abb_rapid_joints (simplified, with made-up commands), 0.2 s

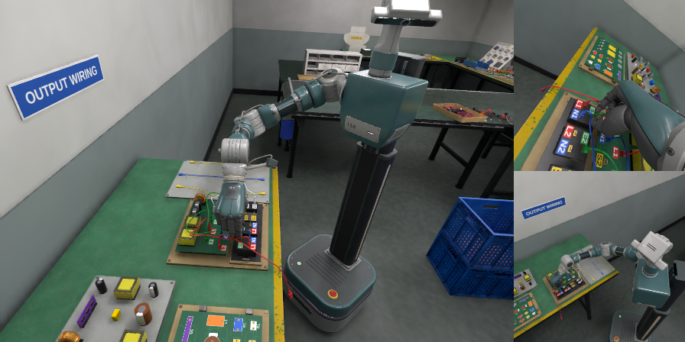R joints 60 27 -60 85 64 -61 7, 620 24 878, -4 13 -99, 73 68 6, 1, tips 15 35 124, 16 59 126, 6 43 74, -10 40 66, -21 39 59. Torso joints 654. Base. Camera 942 457 1425, -55 -64 -54, -78 62 5
MoveAbsJ [60.3,27.2,-60.0,85.3,64.4,-60.5,7.1], v10, fine, tool0;
g_MoveTo 1.4;
Set_thumb [14.6,34.7,124.5];
Set_index [15.7,59.1,125.8];
Set_middle [5.8,43.1,74.4];
Set_ring [-9.6,39.7,65.7];
Set_little [-21.5,38.9,59.4];
Set_torso [653.9];
Set_base [0.0,0.0,0.0];

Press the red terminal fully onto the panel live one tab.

MoveAbsJ [60.8,27.1,-59.8,85.3,64.7,-61.2,7.2], v30, fine, tool0;
g_MoveTo 1.0;
Set_thumb [14.7,34.9,124.9];
Set_index [15.8,58.7,126.1];
Set_middle [5.7,43.2,74.5];
Set_ring [-9.6,39.8,65.9];
Set_little [-21.0,39.3,58.8];
